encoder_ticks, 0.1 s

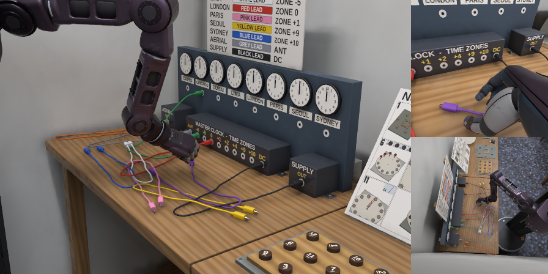R joints 31 97 -114 116 -32 -63 -147, 209 -508 48, 63 2 -78, 2 -100 0, 16, tips 13 19 104, 13 60 105, 6 36 63, -9 34 56, -18 33 50. Torso joints 720. Base. Camera -995 -724 492, 94 13 -31, 13 -99 0
2396,3149,749,3364,1687,1327,374,16,13,19,104,13,60,105,6,36,63,-9,34,56,-18,33,50,720,0,0,2048

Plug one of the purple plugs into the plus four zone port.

2397,3181,760,3392,1683,1338,358,16,13,19,104,13,59,105,6,36,63,-9,34,55,-17,33,50,720,0,0,2048
